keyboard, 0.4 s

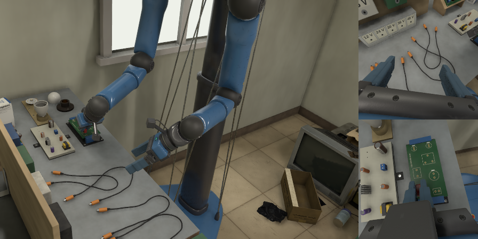R -301 837 1180, -37 79 50, 80 0 60, 11. L -67 731 872, -77 64 -3, 7 13 99, 94. Base. Camera 901, 6 54 84, 99 -11 0

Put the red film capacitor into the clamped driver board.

R> f4 s1 x3
